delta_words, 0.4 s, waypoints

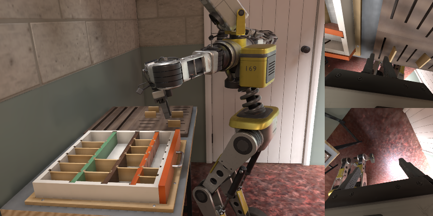R 354 245 1717, 0 100 0, 58 0 82, 110. L 0 378 1116, 23 97 -4, 16 0 99, 26. Base. Camera 455, -2 30 95, 100 6 0

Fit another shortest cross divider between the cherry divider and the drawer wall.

R right 0 L right 26 down 22 away 49 tipnear 1 tipright 3 B500500500
